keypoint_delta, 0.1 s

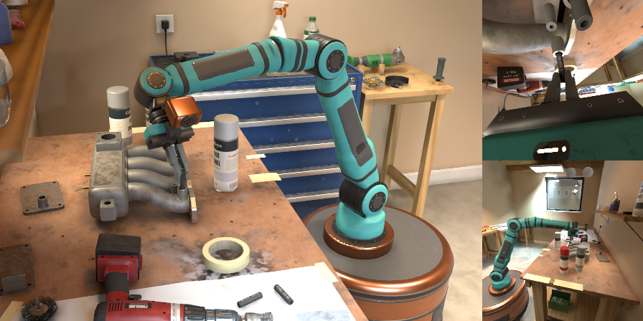R -132 608 1193, 36 73 -58, 84 1 54, 11. Base. Camera 1614, 1 44 90, 100 -2 0

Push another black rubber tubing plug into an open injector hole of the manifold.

R499504501511498502494497492
